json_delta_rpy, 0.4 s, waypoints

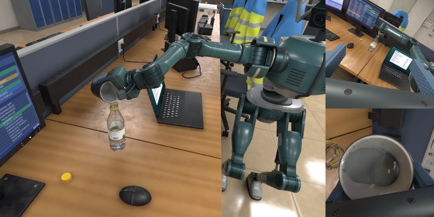R 425 -774 242, -11 -87 -49, 26 -50 83, 77. L 321 97 457, 26 -96 -7, -93 -27 24, 110. Camera 970 -455 608, -80 -15 -58, -23 97 7

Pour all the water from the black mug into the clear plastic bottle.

{"right": {"position": {"x": 0.3, "y": 0.7, "z": 1.3}, "rotation": {"roll": -0.4, "pitch": 0.2, "yaw": 0.0}, "grip": 0.61}, "left": {"position": {"x": -0.2, "y": 0.5, "z": 0.1}}}
